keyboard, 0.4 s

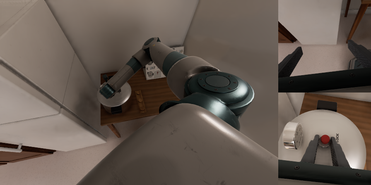R -205 659 486, -13 76 63, 98 1 19, 31. L -450 714 -146, -24 75 62, 94 0 35, 128. Base. Head -44 56. Camera 1634, 0 83 56, 100 0 0

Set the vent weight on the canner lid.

R> z14
